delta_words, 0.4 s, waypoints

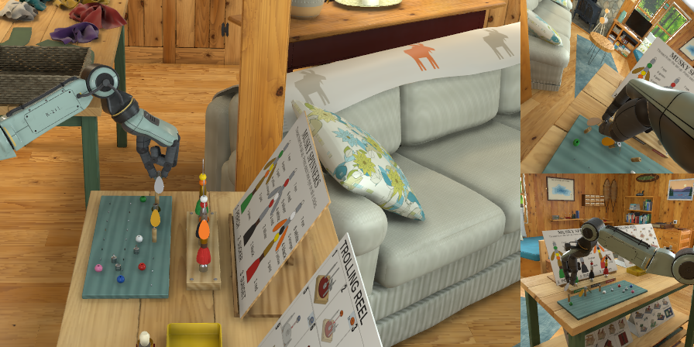R -192 880 1718, 0 100 3, 100 0 7, 0, tips 19 44 149, 21 69 151, 8 53 81, -13 49 72. Camera 1865, 2 45 89, 100 -5 0

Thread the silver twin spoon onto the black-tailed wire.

R right 29 up 53 near 66 tipaway 0 open 1t502507498i501491497m500501496r499502496
